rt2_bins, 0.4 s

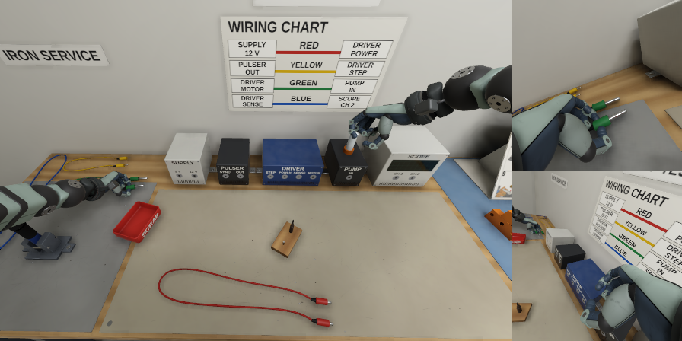R 541 -237 251, -19 40 -90, 90 43 0, 11, tips 14 23 90, 15 56 91, 5 37 63, -9 34 55. L 614 420 -2, 23 -38 -89, -94 -34 -9, 4, tips 15 -27 90, 15 -50 91, 5 -36 58, -9 -34 52. Base. Head 0 45. Camera 135 0 570, 70 0 -71, 0 -100 0

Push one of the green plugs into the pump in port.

0 128 128 128 128 128 128 219 128 128 128 128 128 128 128 128 128 128 128 128 128 128 134 128 128 128 255 129 122 124 129 134 124 128 128 126 128 127 126 128 128 128 128 128
